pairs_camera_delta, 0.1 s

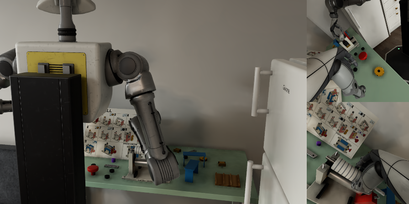R -15 250 1562, -6 97 22, 19 -21 96, 33, tips 15 26 134, 26 75 135, 7 76 135, -11 76 131. L -451 233 1608, -1 98 22, -98 -5 20, 43, tips 12 -10 131, 17 -91 133, 6 -47 81, -11 -43 71. Base. Camera 707, 1 -98 -21

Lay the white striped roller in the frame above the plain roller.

R: position x=+1 y=+1 z=+0 rotation rx=+0.1 ry=+0.1 rz=-0.2 grip=-14 thumb thumb_x=+2 thumb_y=+41 thumb_z=-18 index index_x=-3 index_y=-24 index_z=-8 middle middle_x=-1 middle_y=-12 middle_z=-4 ring ring_x=-1 ring_y=-7 ring_z=-1 | L: position x=+0 y=+0 z=+0 rotation rx=+0.0 ry=+0.0 rz=+0.1 grip=-13 thumb thumb_x=+3 thumb_y=-10 thumb_z=-9 index index_x=+0 index_y=+9 index_z=-9 middle middle_x=+0 middle_y=+0 middle_z=+1 ring ring_x=+0 ring_y=+0 ring_z=+0 | base forward=+0 left=+0 turn_left=+0.0
